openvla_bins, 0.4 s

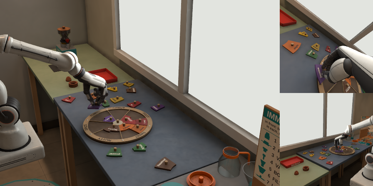R -232 45 1850, 1 90 45, 90 -20 39, 4, tips 22 53 176, 33 79 178, 9 78 178, -15 60 82, -31 58 75. Base. Camera 1696, -1 -90 -43

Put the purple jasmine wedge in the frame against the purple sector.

145 135 119 128 180 153 0 127 128 128 128 128 128 128 128 128 128 128 127 128 128 127 128 128 128
